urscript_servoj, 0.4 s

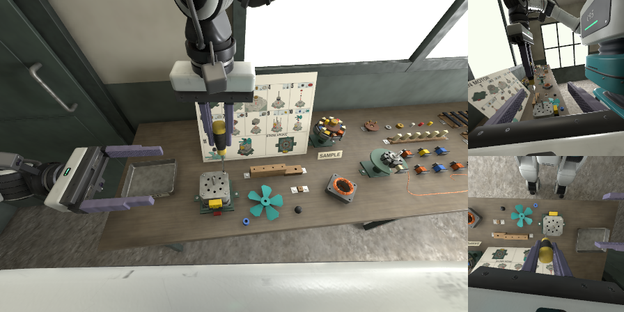R joints 128 3 -117 91 -49 71 73, 406 26 1060, 0 0 -100, 4 100 0, 28. L joints 65 88 -99 115 0 57 -123, 330 174 1038, 8 -100 -5, -100 -8 0, 112. Torso joints 395. Base. Head -1 54. Camera 143 -1 1354, 59 -1 -81, -2 -100 0
servoj([2.2427, 0.0569, -2.0343, 1.5874, -0.8612, 1.2358, 1.2792]) # right
rq_move(198) # right
servoj([1.1427, 1.5321, -1.7202, 2.0061, 0.0072, 0.9999, -2.1518]) # left
rq_move(31) # left
set_torso([0.395])
set_base([0.000, 0.000, 0.0000])
set_head([-0.0171, 0.9415])

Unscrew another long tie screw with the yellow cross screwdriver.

servoj([2.3467, -0.0132, -2.1735, 1.5878, -0.7001, 1.1321, 1.9489]) # right
rq_move(255) # right
servoj([1.1432, 1.5319, -1.7199, 2.0056, 0.0071, 1.0000, -2.1507]) # left
set_base([0.000, 0.000, -0.0004])
